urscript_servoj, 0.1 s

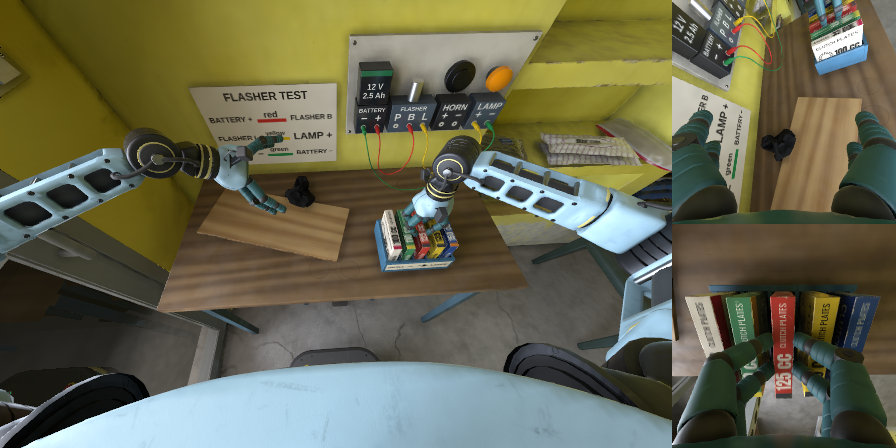R joints 65 60 -75 112 -104 89 -41, 434 -248 119, -2 -1 -100, 1 -100 1, 15, tips 18 -16 129, 19 15 130, -19 15 130, -19 -16 130. L joints 77 66 -80 116 -79 40 -151, 505 104 256, 36 -71 -61, -86 0 -50, 112, tips 19 79 124, 19 -78 123, -19 -79 123, -19 79 123. Torso joints 731. Base. Head -4 56. Camera 124 -5 619, 55 -3 -83, -6 -100 0
servoj([1.1359, 1.0537, -1.3126, 1.9471, -1.8071, 1.5477, -0.7083]) # right
rq_move(222) # right
set_thumb([0.018, -0.016, 0.129]) # right
set_index([0.019, 0.015, 0.130]) # right
set_middle([-0.019, 0.015, 0.130]) # right
set_ring([-0.019, -0.016, 0.130]) # right
servoj([1.3356, 1.1487, -1.3960, 2.0269, -1.3862, 0.6937, -2.6302]) # left
rq_move(0) # left
set_thumb([0.019, 0.079, 0.124]) # left
set_index([0.019, -0.078, 0.123]) # left
set_middle([-0.019, -0.079, 0.123]) # left
set_ring([-0.019, 0.079, 0.123]) # left
set_torso([0.731])
set_base([0.000, 0.000, 0.0000])
set_head([-0.0622, 0.9822])

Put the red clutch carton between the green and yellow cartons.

servoj([1.1287, 1.0525, -1.3171, 1.9446, -1.8156, 1.5379, -0.7086]) # right
rq_move(254) # right
set_thumb([0.018, 0.006, 0.118]) # right
set_index([0.019, -0.021, 0.107]) # right
set_middle([-0.019, -0.019, 0.109]) # right
set_ring([-0.019, 0.021, 0.105]) # right
servoj([1.3351, 1.1465, -1.3960, 2.0235, -1.3846, 0.6942, -2.6322]) # left
set_thumb([0.019, 0.079, 0.123]) # left
set_middle([-0.019, -0.078, 0.124]) # left
set_head([-0.0615, 0.9800])
